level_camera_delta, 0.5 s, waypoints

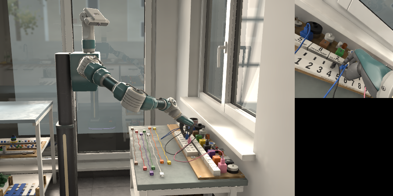R 235 568 1698, 4 99 10, 100 -5 3, 3, tips 14 34 124, 16 60 126, 6 45 63, -10 43 56, -22 42 51. Base. Camera 1434, 0 20 98, 100 -1 0

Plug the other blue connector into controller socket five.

R498506501500502500497t503518494i503481493m500500499r500500500l500500500 B500500500
